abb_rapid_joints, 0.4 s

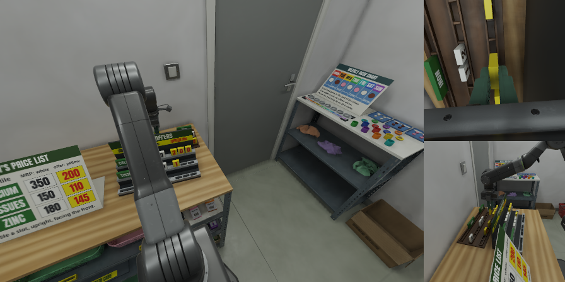R joints -1 54 59 0 68 -82, 694 -57 150, 0 0 -100, -99 12 0, 11. Torso joints 540. Base. Camera -90 -34 733, 68 -31 -66, -41 -91 0
MoveAbsJ [-0.7,53.8,58.6,0.0,67.5,-82.2], vmax, fine, tool0;
g_MoveTo 10.7;
Set_torso [540.2];
Set_base [0.0,0.0,0.0];

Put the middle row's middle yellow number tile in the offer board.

MoveAbsJ [0.9,42.9,61.4,0.0,75.6,-83.8], vmax, fine, tool0;
g_MoveTo 0.0;
